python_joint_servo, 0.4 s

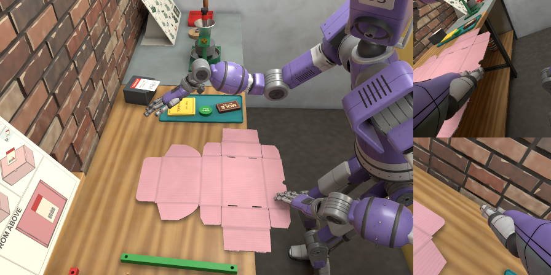R joints 60 12 -9 76 22 -70 4, 655 -178 882, 4 14 -99, 100 8 5, 28, tips 55 104 74, 27 143 96, 4 151 106, -18 145 97. L joints -25 46 -2 134 48 -44 -35, 199 186 765, 0 0 -100, -56 83 0, 30, tips 55 -104 75, 27 -143 97, 5 -154 101, -18 -145 97. Torso joints 453. Base. Camera 482 849 1752, 3 -73 -69, -100 -3 -1
right.servo_j([1.055, 0.207, -0.165, 1.318, 0.379, -1.225, 0.078])
right.gripper.move(0.028)
right.move_thumb(0.055, 0.104, 0.074)
right.move_index(0.027, 0.143, 0.096)
right.move_middle(0.004, 0.151, 0.106)
right.move_ring(-0.018, 0.145, 0.097)
left.servo_j([-0.440, 0.794, -0.034, 2.335, 0.840, -0.764, -0.608])
left.gripper.move(0.030)
left.move_thumb(0.055, -0.104, 0.075)
left.move_index(0.027, -0.143, 0.097)
left.move_middle(0.005, -0.154, 0.101)
left.move_ring(-0.018, -0.145, 0.097)
torso.move(0.453)
base.move(0.000, 0.000, 0.000)

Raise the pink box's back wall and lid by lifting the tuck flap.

right.servo_j([1.050, 0.207, -0.164, 1.320, 0.381, -1.213, 0.075])
right.move_index(0.027, 0.143, 0.097)
right.move_middle(0.004, 0.154, 0.101)
right.move_ring(-0.018, 0.144, 0.098)
left.servo_j([-0.411, 0.787, -0.062, 2.299, 0.841, -0.754, -0.619])
left.gripper.move(0.029)
left.move_middle(0.004, -0.154, 0.102)
left.move_ring(-0.018, -0.144, 0.098)
